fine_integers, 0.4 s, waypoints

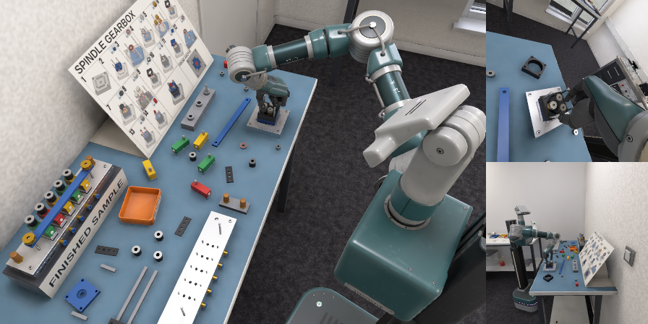R 514 -287 87, -1 1 -100, -49 -87 -1, 15, tips 15 26 125, 15 67 125, 6 43 74, -10 40 66, -21 39 59. Base. Camera 86 461 915, 35 -50 -79, -81 -58 0
51438,-28662,8692,-30281,8014,128,1453,1486,2574,12473,1528,6711,12499,588,4343,7409,-998,4009,6578,-2145,3949,5931,0,0,0

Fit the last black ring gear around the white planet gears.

51419,-28660,12014,-30289,8010,138,1408,1502,2579,12477,1513,6672,12490,572,4390,7453,-1001,4016,6570,-2123,3950,5934,-4,-4,-4
